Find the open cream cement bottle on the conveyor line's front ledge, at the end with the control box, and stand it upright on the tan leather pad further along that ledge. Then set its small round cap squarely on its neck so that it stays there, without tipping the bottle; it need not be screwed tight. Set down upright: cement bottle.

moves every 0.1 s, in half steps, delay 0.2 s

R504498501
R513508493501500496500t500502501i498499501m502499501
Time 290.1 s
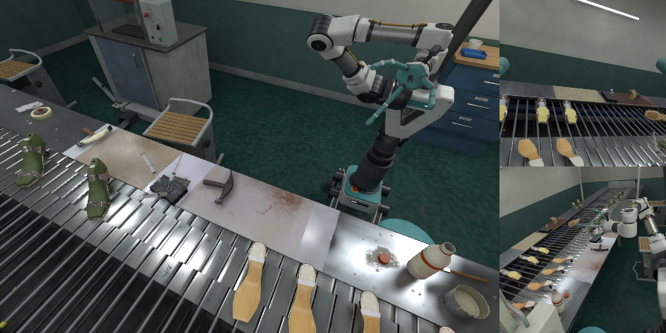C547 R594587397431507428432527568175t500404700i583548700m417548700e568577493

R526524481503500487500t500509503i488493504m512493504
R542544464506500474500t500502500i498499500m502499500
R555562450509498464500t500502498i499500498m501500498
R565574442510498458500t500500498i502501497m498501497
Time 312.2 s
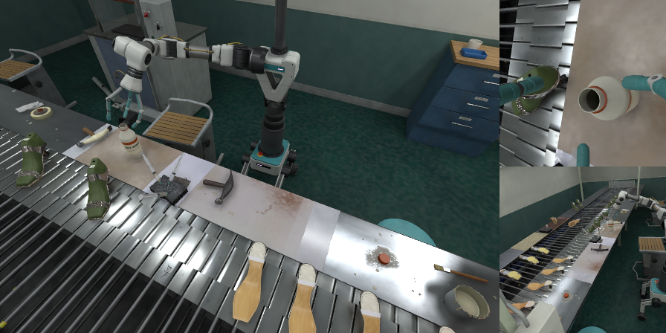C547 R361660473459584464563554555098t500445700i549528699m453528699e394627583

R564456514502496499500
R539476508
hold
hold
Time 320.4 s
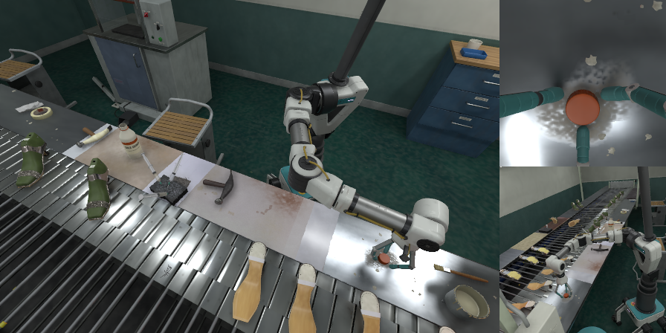C547 R625715340500600500452500588045t500470699i525514700m475514700e545641379

Rt500505500i495497500m505498500
Rt500505500i495497500m505498500
Rt500505500i499500500m501500500
Rt500506498i490495497m510494497
Rt500513495i480488492m519488492
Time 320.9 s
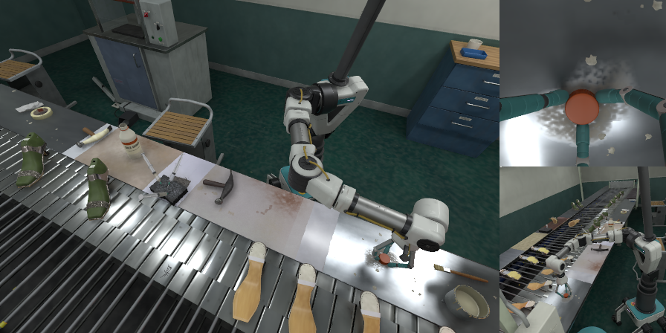C547 R625715340500600500452500588034t500476700i520511700m479512700e545641379

Rt500519493i472483488m528483488
Ri474484489
Rm526485490
Rt500519494
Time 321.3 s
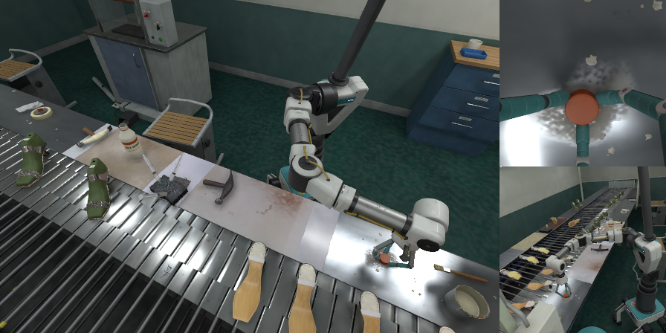C547 R625715340500600500452500587031t500478698i518511699m481511699e545641379

Rm525485490
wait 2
R501478502
R501454502
R496420501
R487396499500502500500
R459386494500508500500
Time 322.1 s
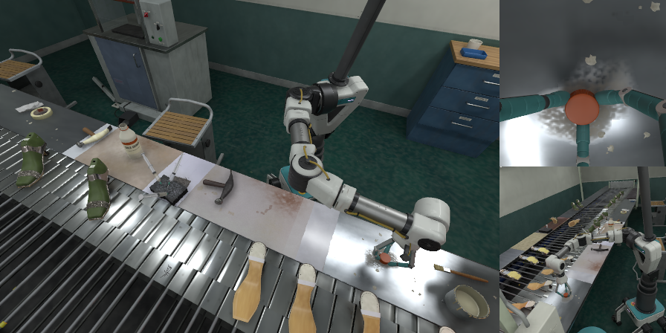C547 R625711339500600499452500588031t500478698i518511699m481511699e544639379

R431392489500514500500
R401406485501520502500
R383418481501524502500
R375428479501526502500
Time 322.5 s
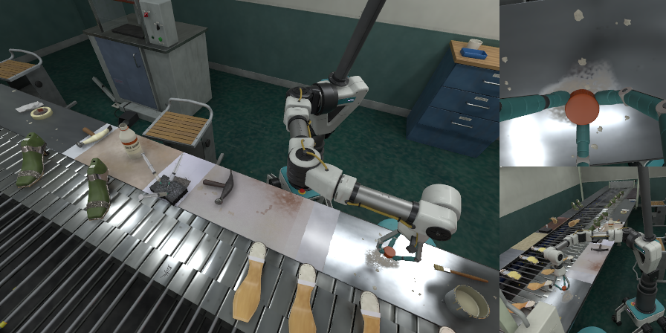C547 R618694338500600499456501590031t500478698i518511699m481511699e537631380

R372432478500526500500
R372434478500524500500
R372434478500524500500
R372434478501524502500i477483490m523482490
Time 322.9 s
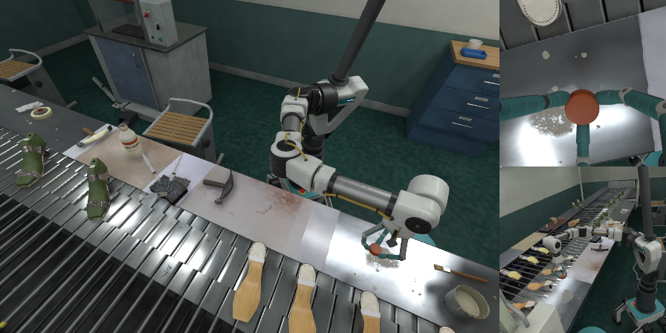C547 R598683334500600499469500595030t500477698i517512699m482513699e523627383

R372434478501526502500
R372434478501526502500i478482490m522481490
R372434478500526500500
R373434480500526500500e448466532
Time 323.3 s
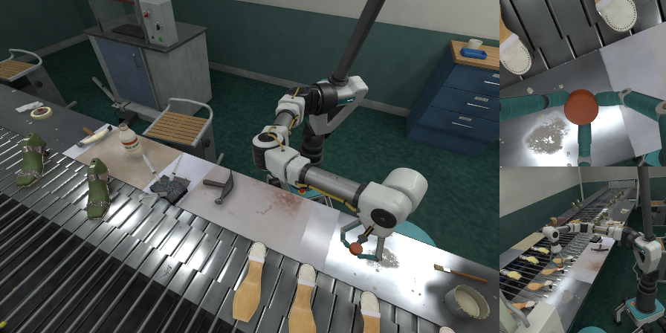C547 R577673330500600500482500598030t500477699i517511699m482512699e512624388

R375436481501524502500e453460535
R386440482501522502500e464462530
R403448484501518502500
R435466490501514502500
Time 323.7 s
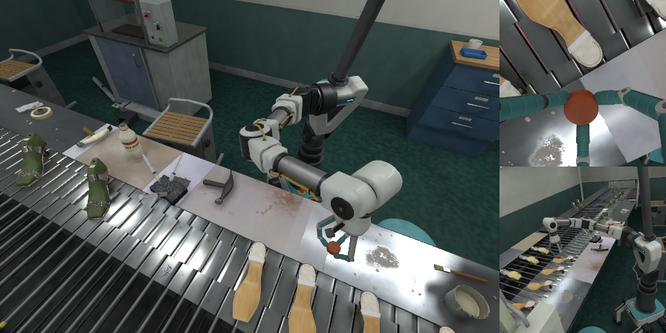C547 R557663326500600500496500600030t500477699i518510699m482511699e504618394

R466482496
R490492501
R501494502498500501500
R503496503
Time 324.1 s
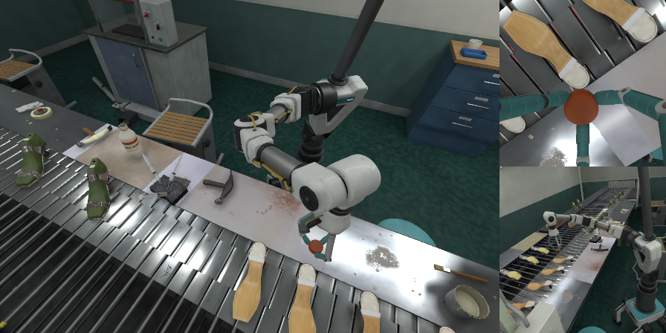C547 R546658324499600501503499600030t500477699i518510699m482511699e502616395

hold
hold
B500500498
Ri477483490m522482490 B501498492
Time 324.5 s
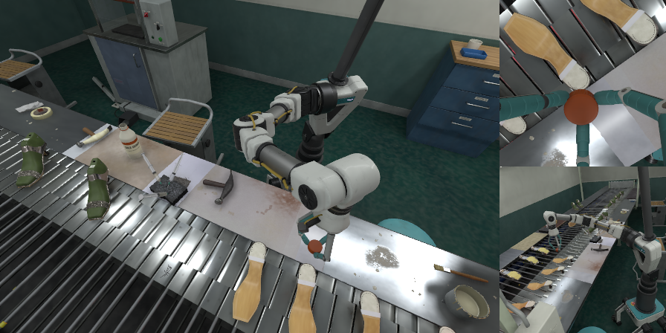C547 R546658324499600500503500600030t500477699i518510699m482511699e501616396

B502496483
B504493474
B505491464
B506488456
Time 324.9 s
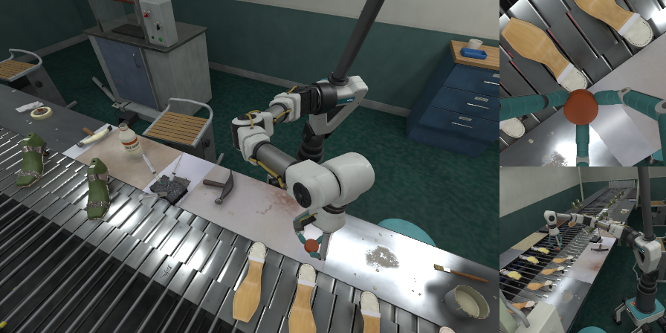C547 R540657325499600500506500600031t500477699i517510699m481510699e495616399

B507486448
B508484440
Ri478482490 B509483433
B509482428
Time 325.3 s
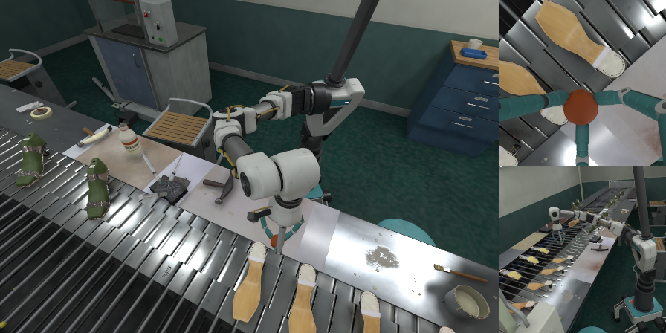C547 R511658330499600500520500598031t500477699i517510699m481510699e476616410

B509481423
B510479419
B511478416
B511477414
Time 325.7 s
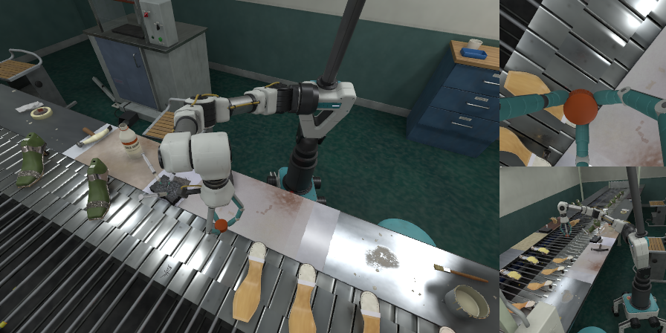C547 R469658345499600500540500592031t500476699i518509699m481510699e450616431

B510477413
B510478414
B510478415
Ri478482490m521482491 B510479417
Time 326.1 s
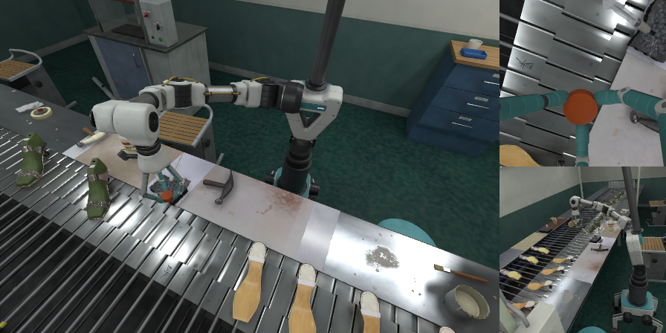C547 R424658374500600500561500579031t500476699i518509699m481510699e427616462

B510480420
B509481425
B509482431
B508483437
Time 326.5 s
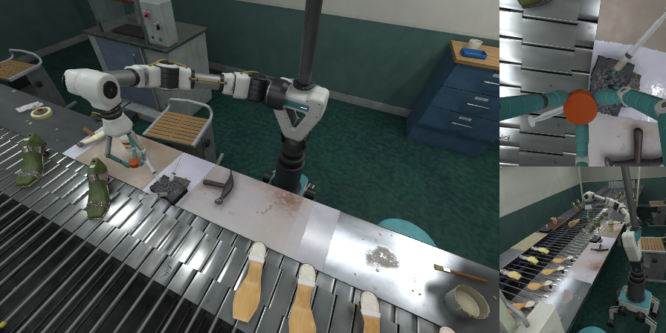C547 R390658411500600500578500563031t500476699i518509699m481510699e414616495

B508485443
B506488451
B505490459
R506496498 B504492468
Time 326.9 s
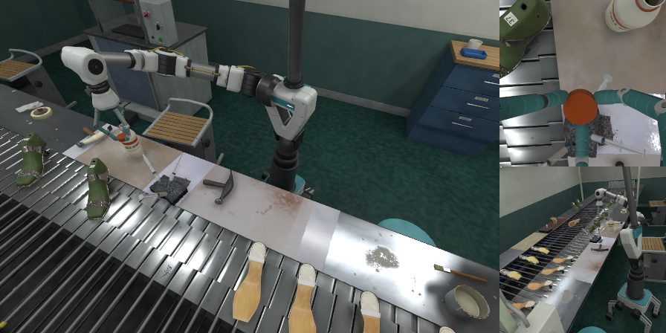C547 R370658443500600500588500548031t500476699i518509699m481510699e409616520

B504494477
B502497487
hold
hold
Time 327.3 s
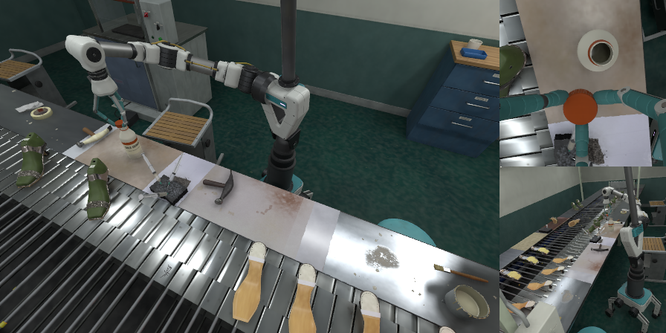C547 R363658460500600500591500541031t500476699i518509699m481510699e408616531

hold
hold
hold
R493504520
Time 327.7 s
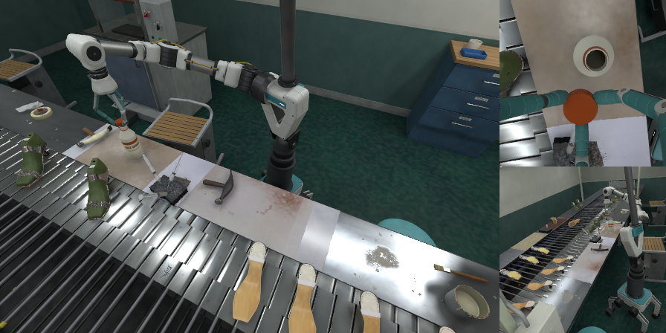C547 R363658460500600500591500540031t500476699i518509699m481510699e408616531

R483510538i479482490m521482491
R475518554
R472522559
R477526547
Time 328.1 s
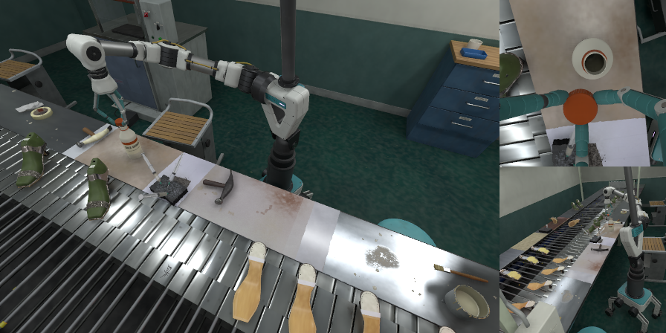C547 R361659464500600501591500540031t500476699i518509699m481510699e408617534

R484530533
R494532518
R500530508500500500500
hold
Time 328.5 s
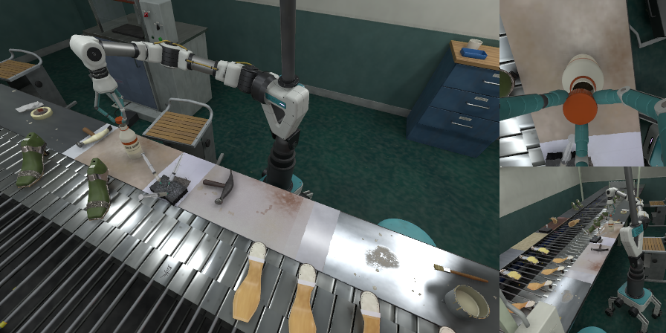C547 R357663471500600500591500540031t500476699i518509699m481509699e408620539

hold
R504500499
hold
hold
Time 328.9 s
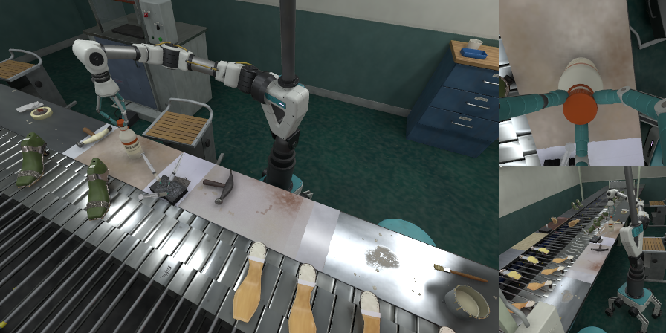C547 R357667472500600500591500540031t500476699i518509699m481509699e408621540

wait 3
R502500501
R502502501i480482491m520482491
R504506501
R504508499
R504510499
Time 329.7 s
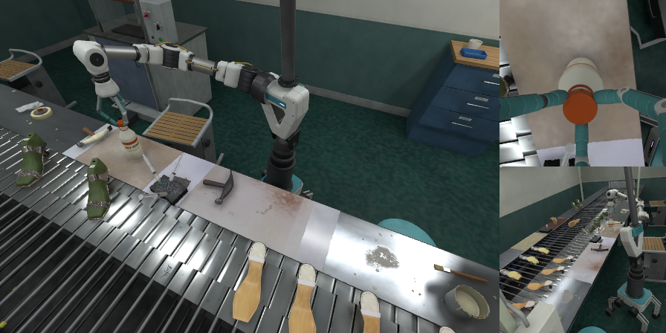C547 R357668472500600500591500540031t500476699i518508699m481509699e408622540

R504512499
R504512501
R504512501
R504510499
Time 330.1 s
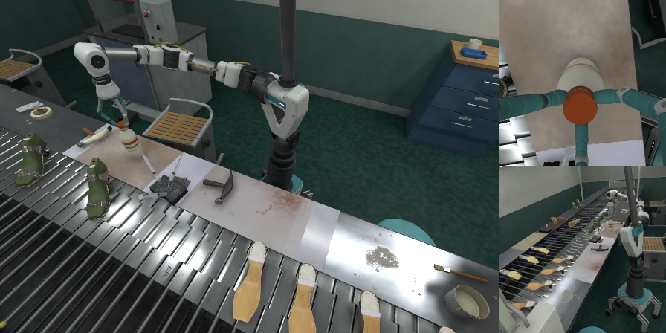C547 R357670472500600500592500540031t500476699i518508699m481509699e408623541

R502506499
R502496499
R502496499
hold
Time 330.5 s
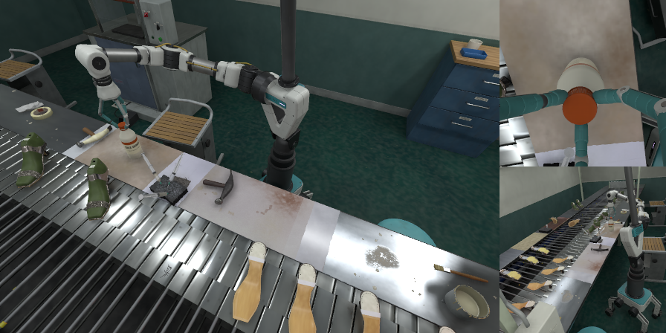C547 R357671472500600500592500540031t500475699i518508699m481509699e408623541

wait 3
R504502499
R502506499
R502510501
R502512499500504500500
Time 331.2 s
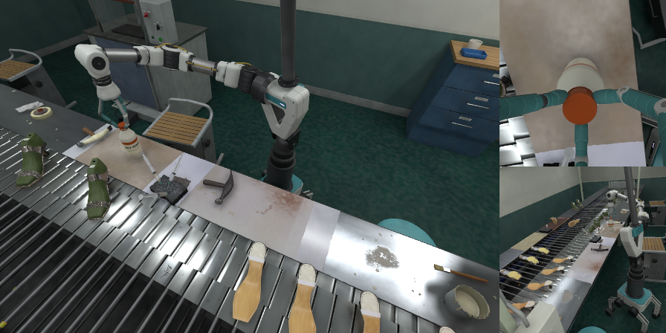C547 R357671472500600500592500540031t500475699i518508699m481509699e408623541

R502512499500530500500i481483491m519482492
R501512498500564500500
R501510498500600500500
R501510498499626498500
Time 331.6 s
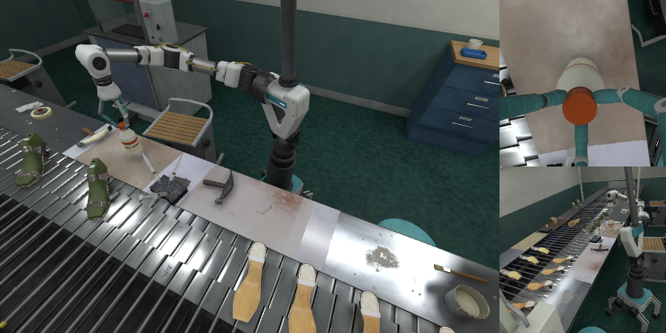C547 R357671471499600500596501529031t500475699i518508699m481509698e408623541

R501510498499640498500
R499510498499648498500
R500510500499650498500e497502495
R500510500502650499500e499500496
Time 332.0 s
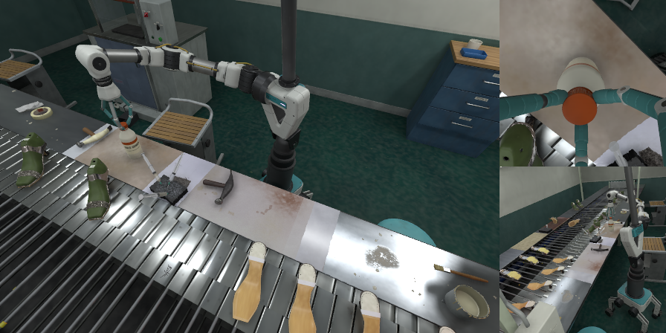C547 R357671471500600499591500459031t500475699i518508698m481509698e408624541

R500510500502646499500e499500496
R498510501500640500500e499500498
R499510502499622498500e500502500
R499508504499598498500e501506502
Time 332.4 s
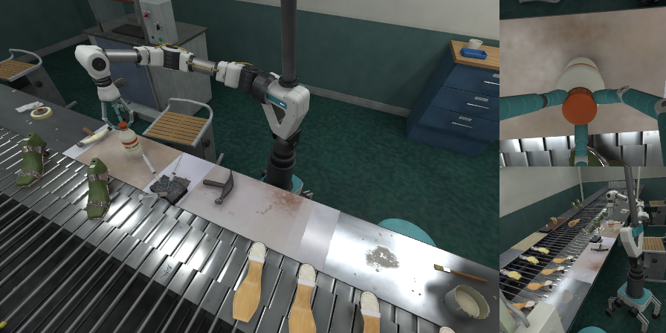C547 R357671470499600500534500406031t500475699i518508698m481509698e408623540

R501508504499564498500
hold
hold
hold
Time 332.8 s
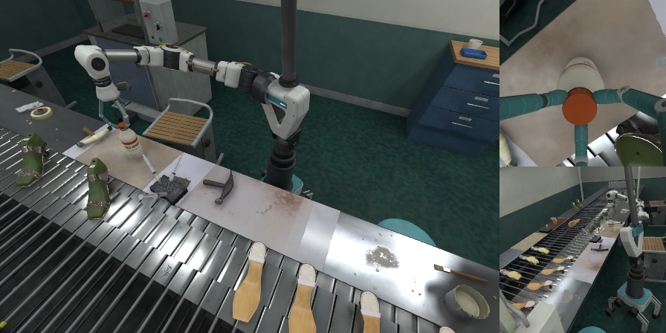C547 R357671470500600499491499400031t500475699i518508698m481509699e408623540

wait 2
R502502501t500523493i482484492m518481492
R502498501t500517495i486488494m514486494
Rt500506499i495496499m505495499
R502498501t500499500i501500500m500501500
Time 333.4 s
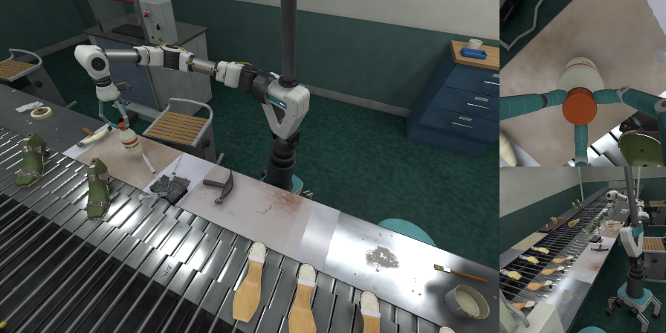C547 R357671470500600499490499401031t500475699i518508698m481509699e408623540

Rt500499500i501500500m499501500
Rt500498500i502500500m499501500
R502498501t500498500i502500500m498500500
Rt500494500i506503500m493503500
Rt500491500i511507500m490506500
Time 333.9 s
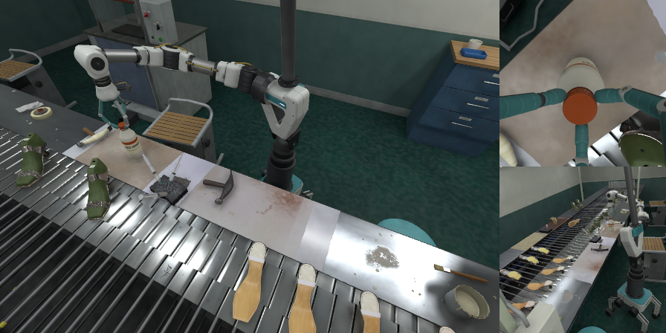C547 R357671471500600499489500401036t500472699i520510699m479511699e408623540

Rt500494500i509507500m492506500
Rm496504500
R504494501t500498500i503503500m497503500
R504480501t500493500i507505500m493505500
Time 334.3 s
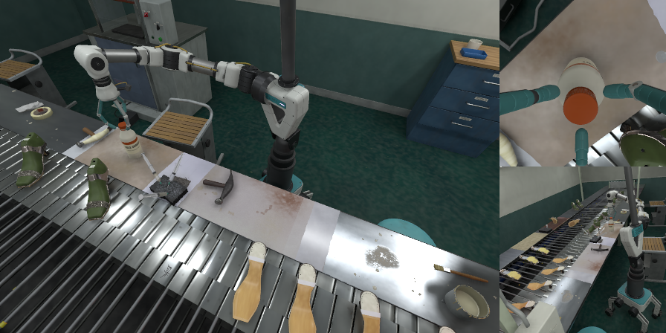C547 R357671471500600499489500401057t500464699i531517699m470517699e408623540

R504460501t500491500i508505500m492505500
R508434500499500504500
R515414502498500509500
R533408508494500518500
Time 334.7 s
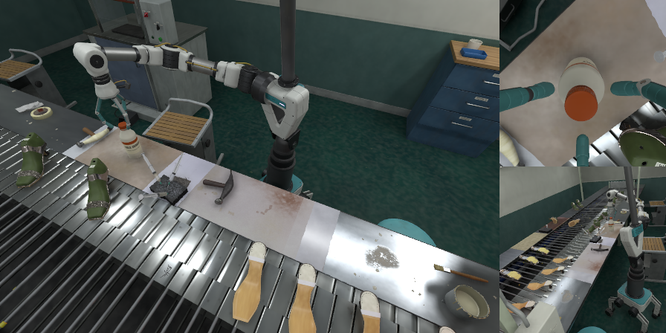C547 R357666471500600499489499401075t500456699i538522699m462522699e408621540

R549408514493500527500t500500501
R559418520490500532500
R559428520490500534500
R552442517489500530500
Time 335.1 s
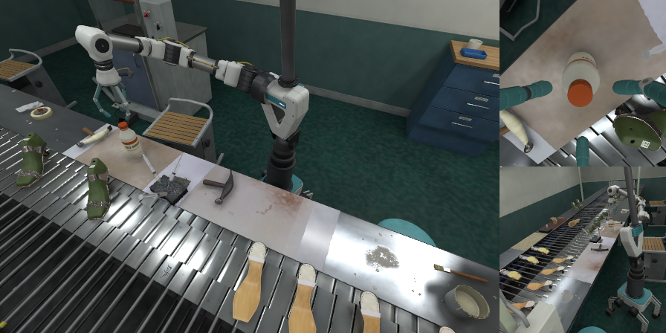C547 R362652472487599496490494401077t500455700i539522699m461522699e411618546

R543454514492500523500
R529470509493500514500
hold
hold
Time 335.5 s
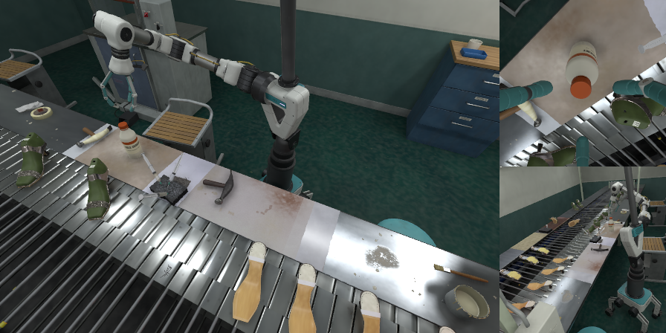C547 R368644475473596491491488401077t500455700i539522699m461522699e413618555

hold
hold
hold
hold
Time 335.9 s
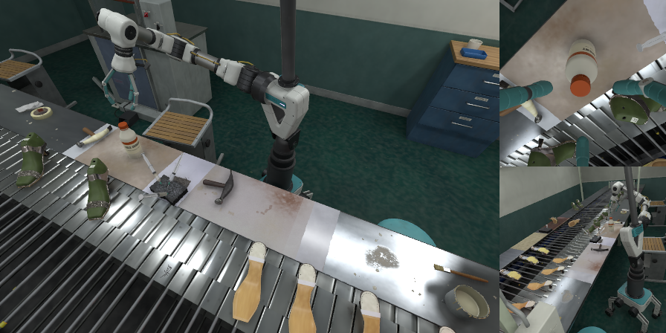C547 R368644475472595490491487401077t500455700i539522699m461522699e414618555

hold
hold
hold
hold
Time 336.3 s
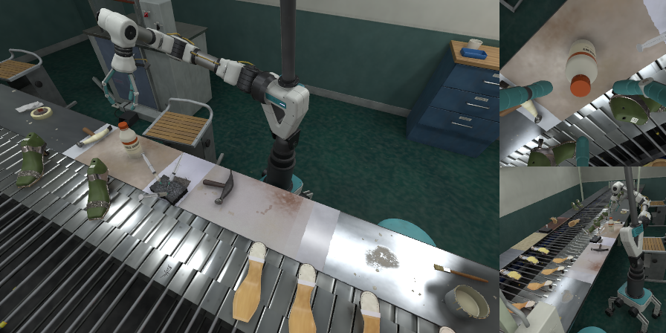C547 R368644475472596490491487401077t500455700i539522699m461522699e414618555

hold
hold
hold
hold
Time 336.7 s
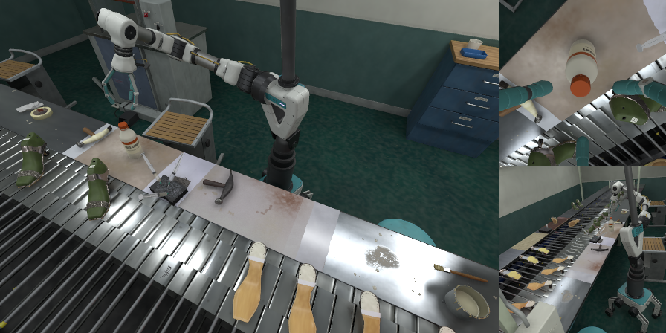C547 R368644475472596490491487401077t500455700i539522699m461522699e414618555

done
